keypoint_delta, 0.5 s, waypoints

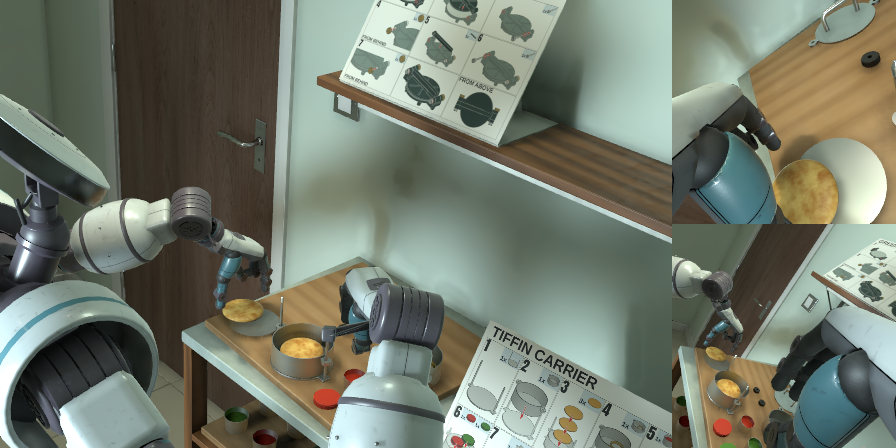R 89 852 1270, -6 91 42, -12 -42 90, 33, tips 22 31 153, 34 84 154, 9 85 154. L -128 1148 1830, 1 100 1, -77 2 -64, 66, tips 21 1 153, 22 -117 155, 8 -54 93. Base. Camera 2075, 3 47 88, 100 -7 0

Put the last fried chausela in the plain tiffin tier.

R500500500500502496499498504t500500500i500500500m500500500 L500536500503500504496500498t500500500i500500500m500500499 B500500500
